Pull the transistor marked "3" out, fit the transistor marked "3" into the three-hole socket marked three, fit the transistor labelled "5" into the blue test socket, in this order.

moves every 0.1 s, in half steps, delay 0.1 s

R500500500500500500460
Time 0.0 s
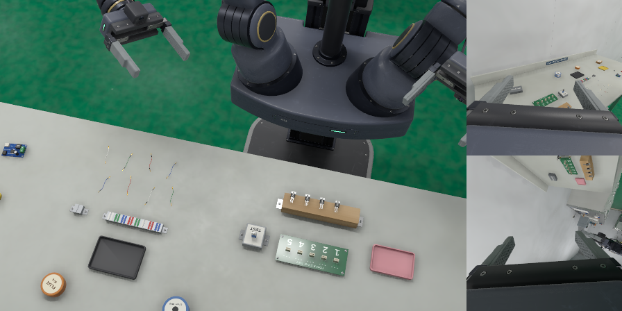C562 R462695404559519421570538561110e487650486 L582695370427516434433504574110e652681482

R503502490500500500460
R505506475501498502460
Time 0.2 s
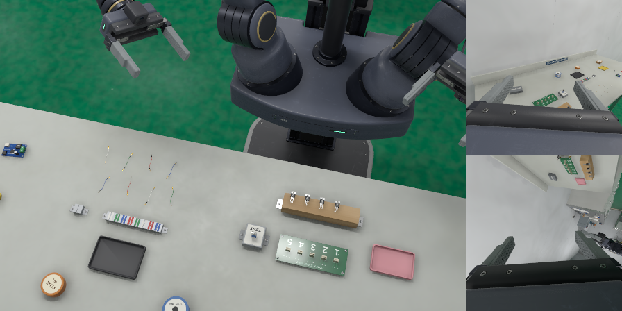C562 R462695404559519421570538561110e487650486 L582695370427516434433504574110e652681482

R510514458504492505500
R516524445508486510500
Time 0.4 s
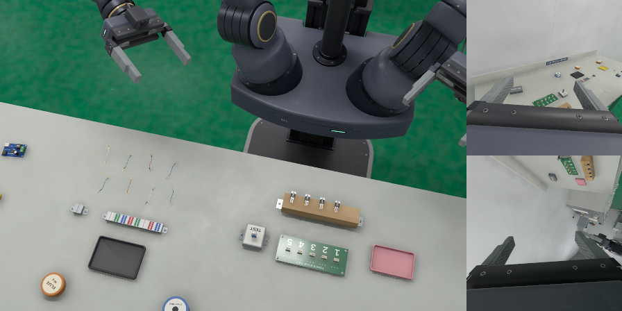C562 R463696400560520422568538562103e486650485 L582695370427516434433504574110e652681482

R526536437514478520460
R534544432520466531460
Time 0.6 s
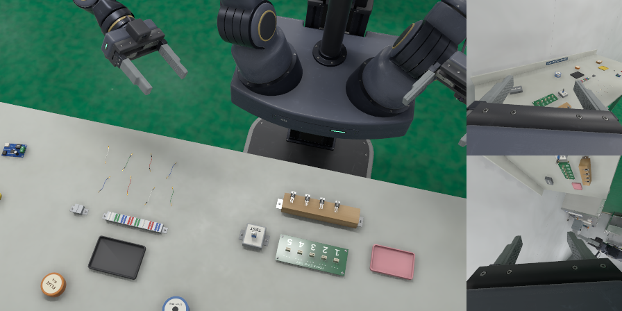C562 R464699396563523426564538566081e483649481 L582695370427516434433504574110e652681482

R541550433520456542460
R547556438518448553472
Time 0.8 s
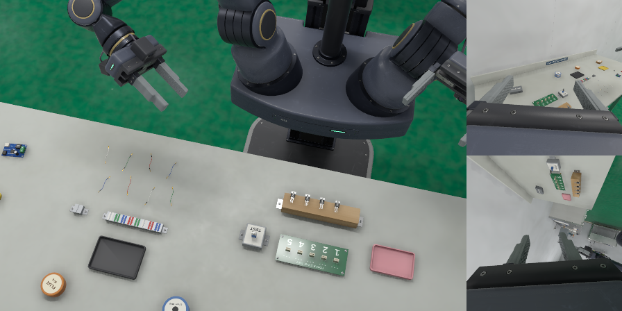C562 R469705387569539439547540579045e478649475 L582695370427516434433504574110e652681482

R548554446511446560500
R548550452508444561500
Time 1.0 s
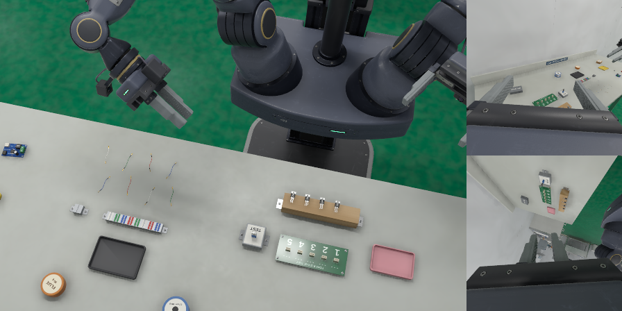C562 R474711380570557457521542588024e474650468 L582695370427516434433504574110e652681482

R547548461501444561500
R547548466495444562500
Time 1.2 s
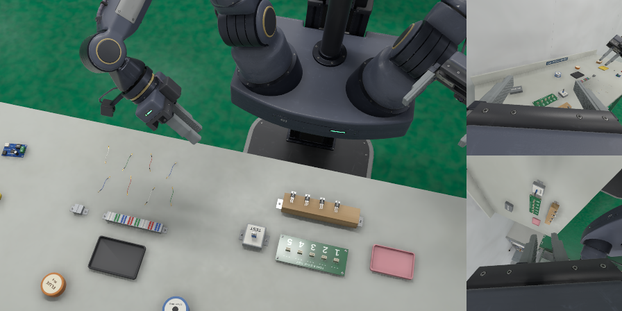C562 R479716375563573472492541591024e472650461 L582695370427516434433504574110e652681482

R546548470490444559500
R547548472487446558500
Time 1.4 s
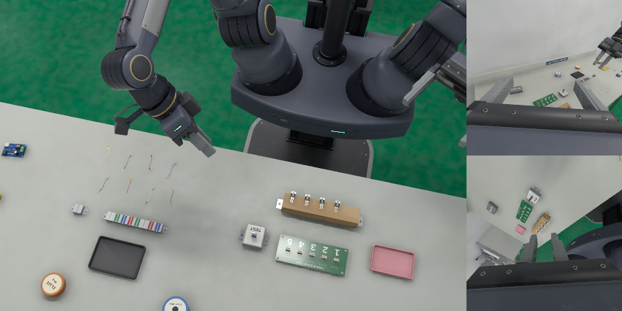C562 R483720372553582480471540587024e472650456 L582695370427516434433504574110e652681482

R549550476484444559500
R551554477479442559500
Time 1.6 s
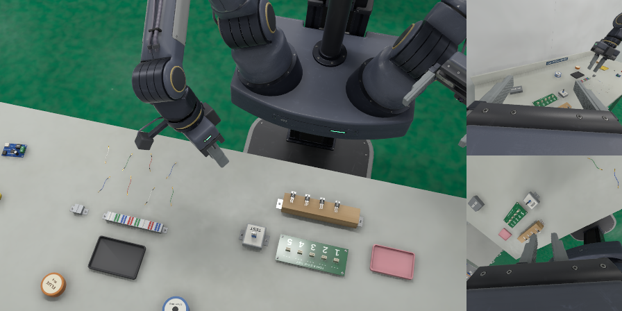C562 R488726369538591486446534577024e473650452 L582695370427516434433504574110e652681482

R548552480479446553500
R547552483481452546500
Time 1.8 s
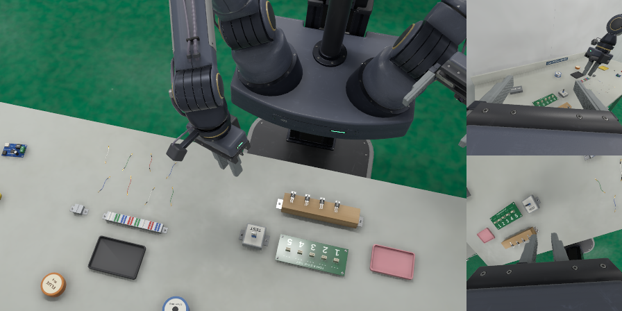C562 R495733366516597485420522556024e474650449 L582695370427516434433504574110e652681482

R542548487482462537500
R538546488483468530500
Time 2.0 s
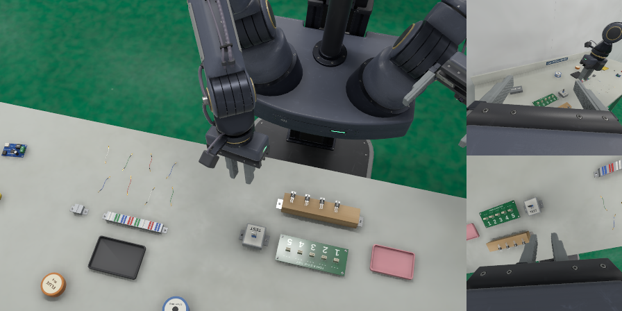C562 R500739364504598480409512540024e477650445 L582695370427516434433504574110e652681482

R533540490489478521500
R530540493493484515500
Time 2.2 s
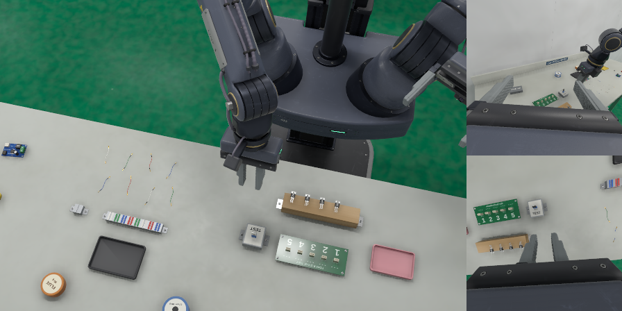C562 R504743362497597474405504530024e479650443 L582695370427516434433504574110e652681482

R522532496496492508500
R516522496
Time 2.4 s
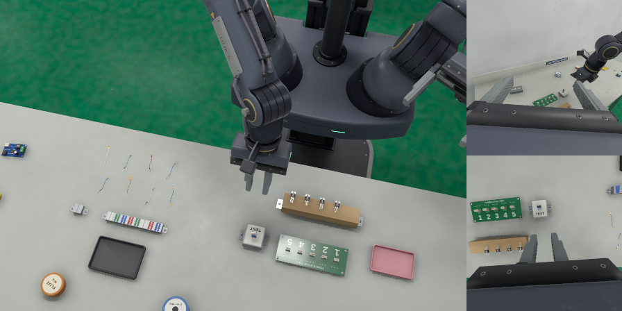C562 R506747362494596473403501526024e481650439 L582695370427516434433504574110e652681482

R510514498
R504506500
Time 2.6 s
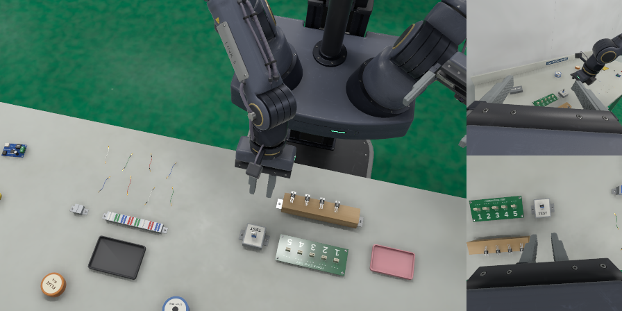C562 R508749361493596472403500524024e483650436 L582695370427516434433504574110e652681482

R501502502
hold
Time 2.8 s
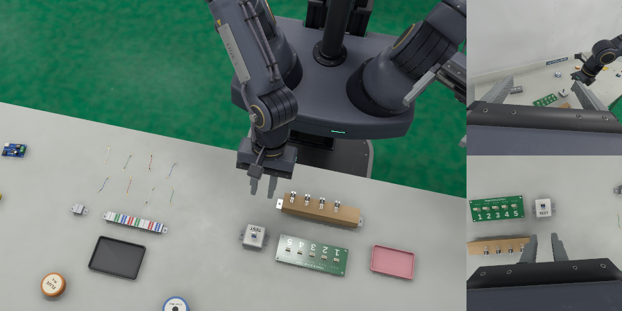C562 R509750361493596472403500525024e483650436 L582695370427516434433504574110e652681482

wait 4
R499498503
hold
hold
R497500499498500501496
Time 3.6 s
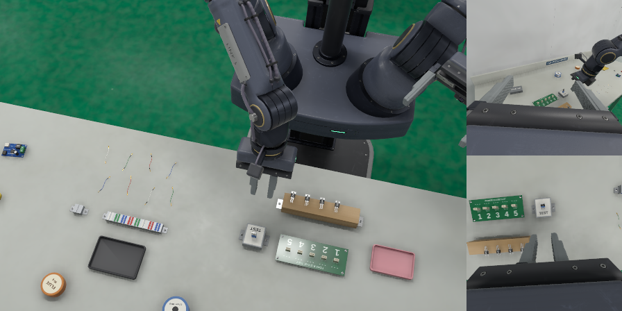C562 R508750361493596472403500525024e483650436 L582695370427516434433504574110e652681482

R496508489
R493516475
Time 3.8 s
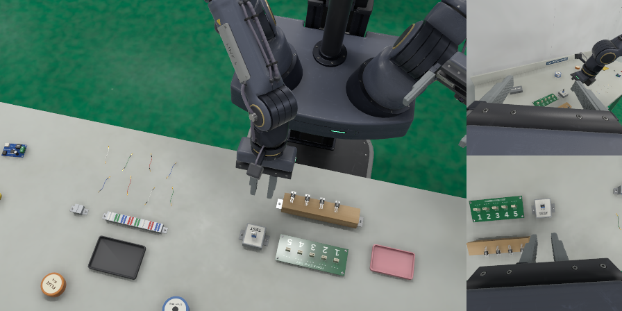C562 R508750361493596471403500525024e483650436 L582695370427516434433504574110e652681482

R490526461
R485534454
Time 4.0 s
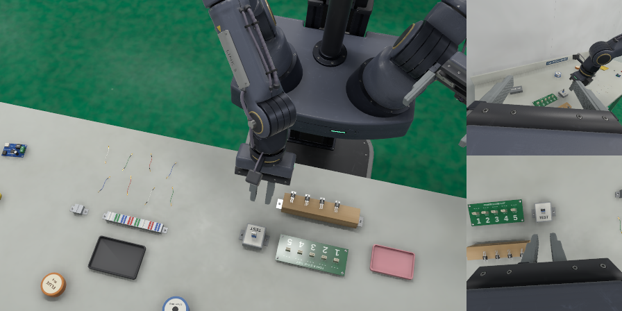C562 R508752358493596471403500525020e484651433 L582695370427516434433504574110e652681482

R486540456
R487540460
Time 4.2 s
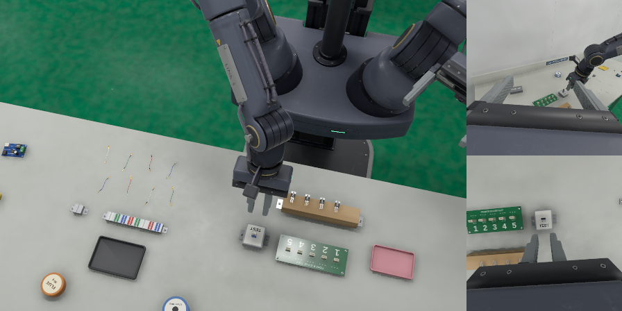C562 R506757352493596472403500525020e485653428 L582695370427516434433504574110e652681482

R493538469
R494534479
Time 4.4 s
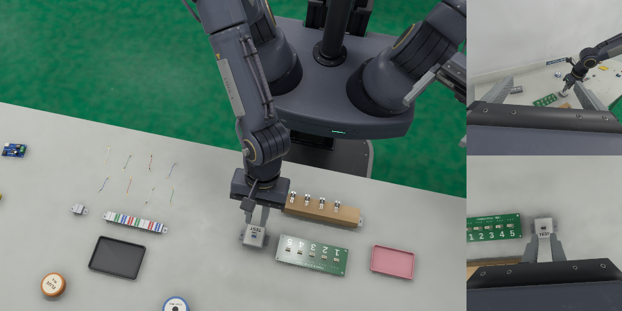C562 R505761348493596472403500525020e485655422 L582695370427516434433504574110e652681482

R495526487
R498516494
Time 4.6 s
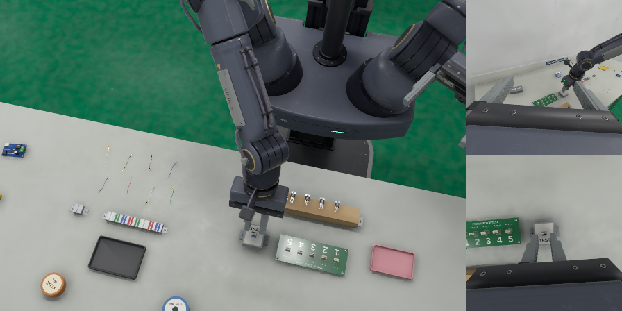C562 R504765346493596472403500525020e486657419 L582695370427516434433504574110e652681482

R499506498
hold
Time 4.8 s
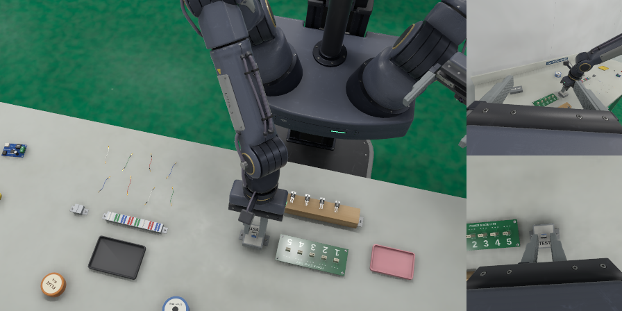C562 R504766345493596472403500525020e486658417 L582695370427516434433504574110e652681482

hold
R499500503500500500480
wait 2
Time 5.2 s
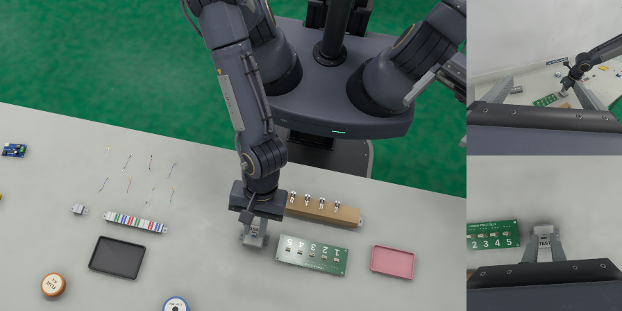C562 R504766345493596471403500525020e486658417 L582695370427516434433504574110e652681482

hold
hold
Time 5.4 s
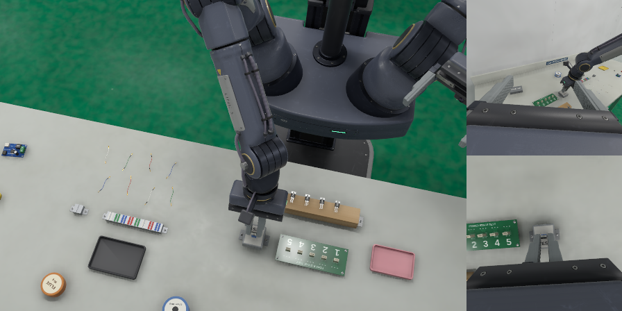C562 R504766345493596471403500525009e486658417 L582695370427516434433504574110e652681482

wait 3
R499496503
R499492503
R499488503
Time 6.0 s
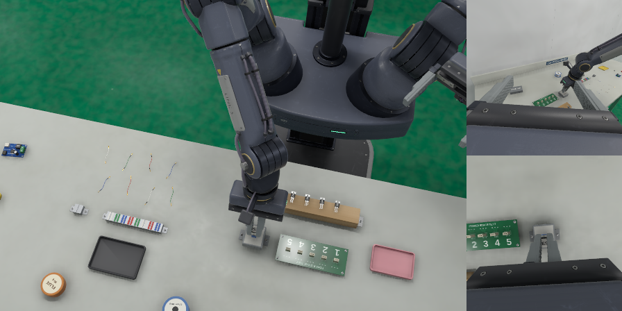C562 R504766345493596472403500525009e486658417 L582696369427516434433504574110e652681482

R499484503
R499480503
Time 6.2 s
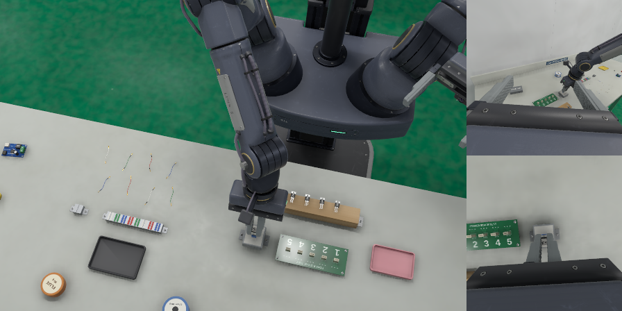C562 R504765345493596472403500525009e486658417 L582696369427516434433504574110e652681482

R501478502
R508480499
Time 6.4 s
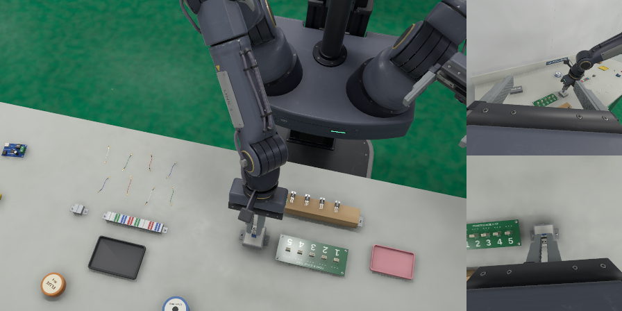C562 R504763345493596472403500525009e486658418 L582695370427516434433504574110e652681482

R519480495
R536482489
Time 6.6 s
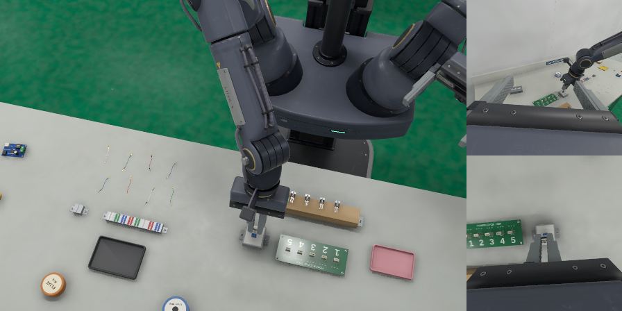C562 R505761345493596471403500525009e486657419 L582695370427516434433504574110e652681482

R552488485
R565494480
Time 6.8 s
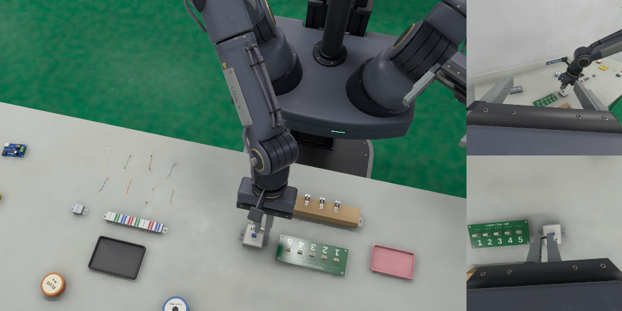C562 R510759343493596472403500525009e487657419 L582695370427516434433504574110e652681482

R573496477
R573500477
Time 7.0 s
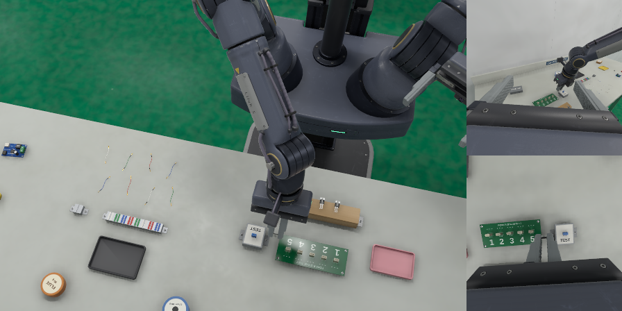C562 R515759342493596472403500525009e491658416 L582695370427516434433504574110e652681482

R571504478
R560508482
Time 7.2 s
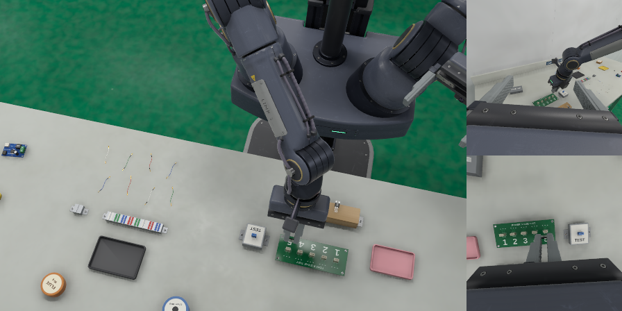C562 R525759338492596472403500525009e496659413 L582695370427516434433504574110e652681482

R548512485
R533520490
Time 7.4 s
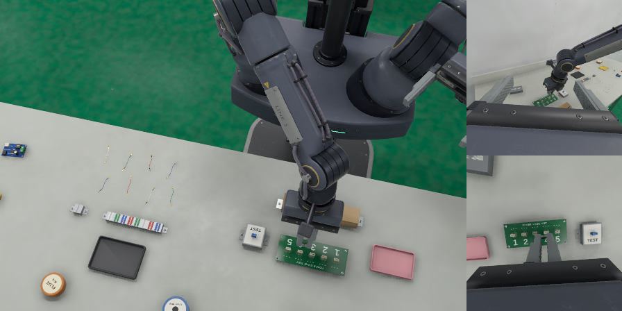C562 R531760336492596472403500525009e501661410 L582696370427516434433504574110e652681482

R519524495
R508520499
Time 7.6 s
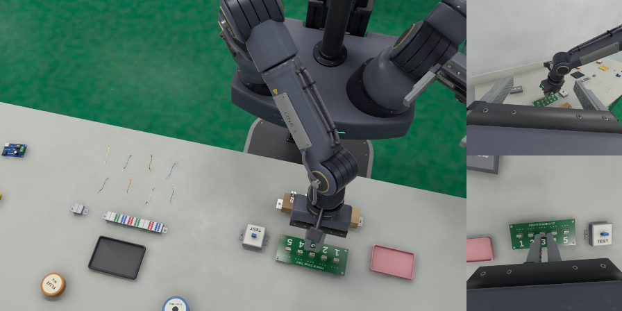C562 R534763335492596472403500525009e504663408 L582696370427516434433504574110e652681482

R501514502
hold
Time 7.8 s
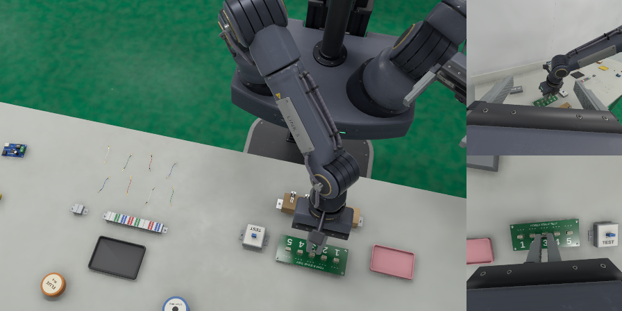C562 R535765335493596472403500525009e505664406 L582696370427516434433504574110e652681482

R499502503
R498500501
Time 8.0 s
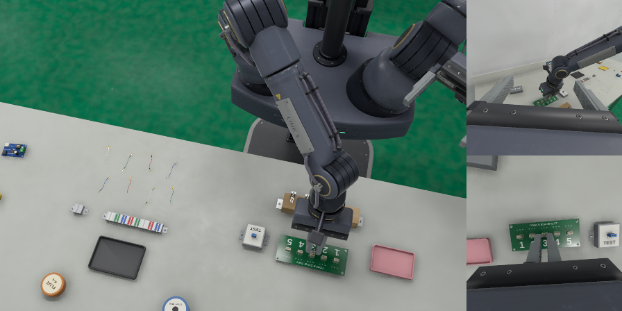C562 R535766335493596472403500525009e505664406 L582695370427516434433504574110e652681482

hold
hold
R499498503
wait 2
R499500503
R499502503
hold
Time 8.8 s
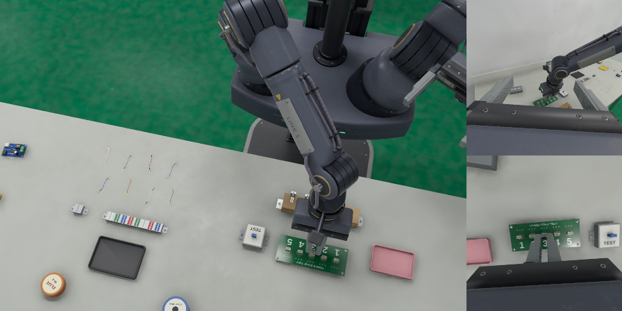C562 R535766335493596472403500525009e505665406 L582695370427516434433504574110e652681482

hold
R498500501
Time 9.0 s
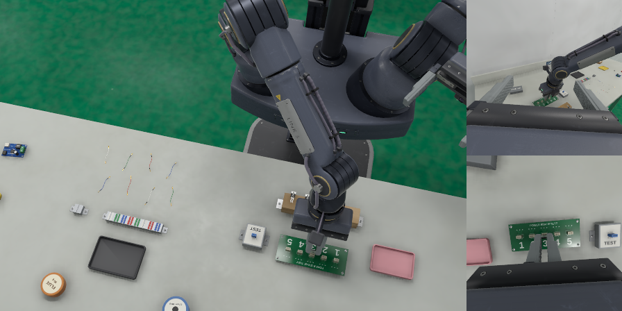C562 R535766335493596472403500525009e505665406 L582696370427516434433504574110e652681482

R498502501
hold
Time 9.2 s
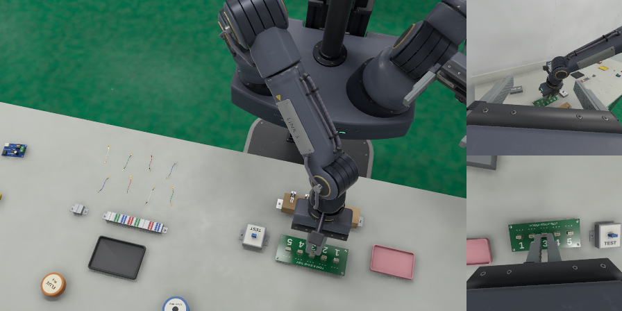C562 R535766335493596472403500525009e505665406 L582695370427516434433504574110e652681482

R499500503
R499502503
hold
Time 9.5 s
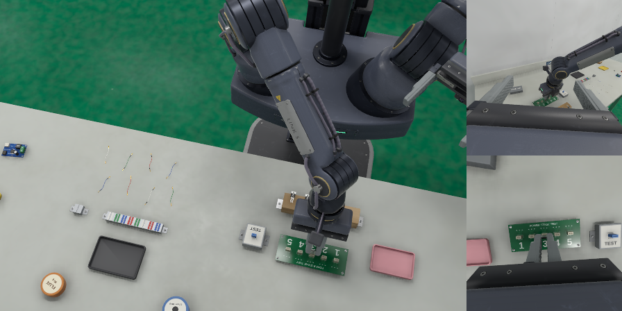C562 R535767335493596472403500525009e505665406 L582695370427516434433504574110e652681482

R499502503
R499502503
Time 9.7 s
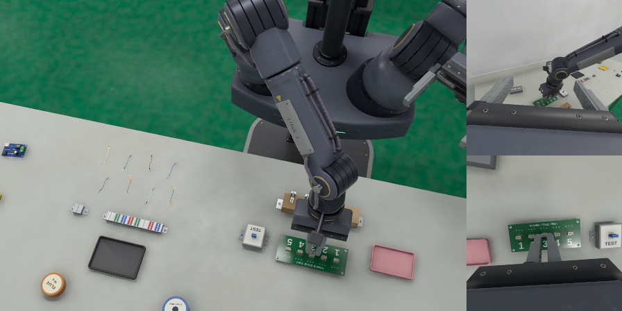C562 R535767335493596471403500525009e505665406 L582695370427516434433504574110e652681482

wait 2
R499502503
R499504503
R499508503
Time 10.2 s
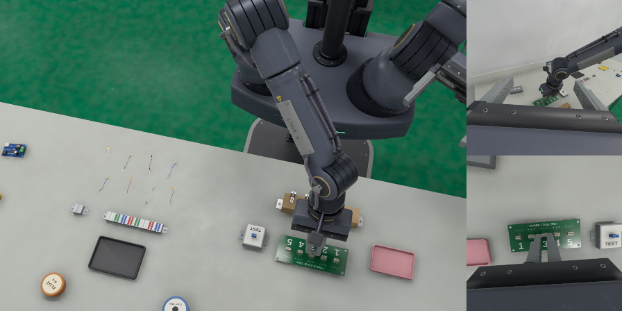C562 R535767335493595471403500525009e506665405 L582695370427516434433504574110e652681482

R499510503
R499512503
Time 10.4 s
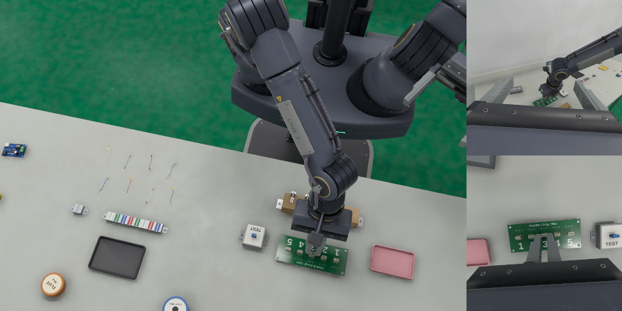C562 R535767335493595471403500525009e506665405 L582695370427516434433504574110e652681482

R499512503
R499514503
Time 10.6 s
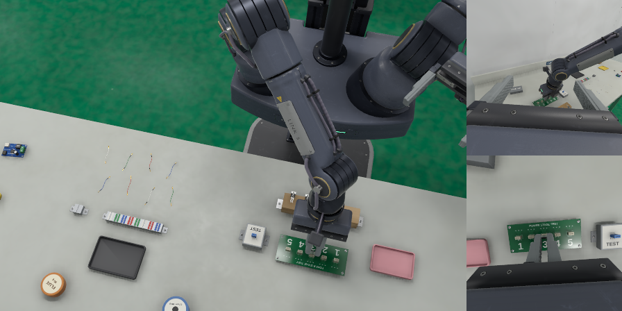C562 R535768335492595471403500525009e506665405 L582695370427516434433504574110e652681482

R499512503
hold
